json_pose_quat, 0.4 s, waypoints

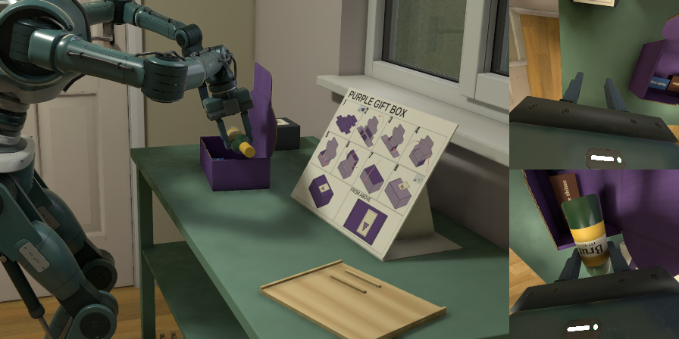R 509 -125 129, 27 -1 -96, 96 7 27, 47. L 481 259 139, 24 0 -97, -1 -100 -1, 40. Base. Camera 205 -1876 581, 19 94 -28, 98 -19 2
{"right": {"position": [0.509, -0.125, 0.129], "rotation": [0.105, 0.678, 0.722, 0.089], "gripper": 0.047}, "left": {"position": [0.481, 0.259, 0.139], "rotation": [0.002, -0.992, 0.004, -0.123], "gripper": 0.040}, "base": [0.000, 0.000, 0.000]}

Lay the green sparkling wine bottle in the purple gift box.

{"right": {"position": [0.514, 0.010, 0.126], "rotation": [0.130, 0.698, 0.694, 0.121], "gripper": 0.037}}
